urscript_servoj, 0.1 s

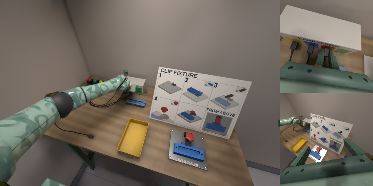R joints 10 54 31 141 -126 99 -31, 388 -300 360, 69 48 -54, 61 -78 9, 110. L joints 64 28 -72 61 -156 56 28, 683 244 49, 62 1 -78, 0 -100 -1, 15. Torso joints 387. Base. Head 16 43. Camera 126 22 580, 70 20 -68, 27 -96 0
servoj([0.1704, 0.9493, 0.5467, 2.4568, -2.1951, 1.7314, -0.5489]) # right
rq_move(0) # right
servoj([1.1167, 0.4929, -1.2618, 1.0663, -2.7165, 0.9778, 0.4930]) # left
rq_move(220) # left
set_torso([0.387])
set_base([0.000, 0.000, 0.0000])
set_head([0.2776, 0.7519])

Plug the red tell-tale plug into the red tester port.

servoj([0.1750, 0.9512, 0.5347, 2.4499, -2.1974, 1.7259, -0.5487]) # right
servoj([1.1186, 0.4725, -1.2583, 1.0221, -2.7150, 0.9412, 0.4933]) # left
rq_move(255) # left
set_base([0.000, 0.000, -0.0006])
